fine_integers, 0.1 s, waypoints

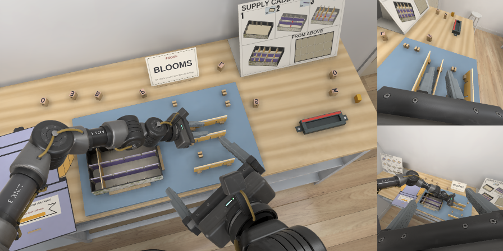R 395 -94 1510, 52 65 -55, 84 -50 20, 110. L 684 -33 936, 49 -65 -58, -80 -60 0, 26. Base. Camera 250 -121 2072, 35 11 -93, 29 -96 -1
39455,-9373,151009,-21302,-13644,-12851,11000,68362,-3263,93610,22175,-11040,11417,2609,0,0,0

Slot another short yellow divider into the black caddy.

39428,-9332,151002,-21291,-13645,-12850,11000,68778,-4331,90703,21400,-11967,11013,2609,22,0,0
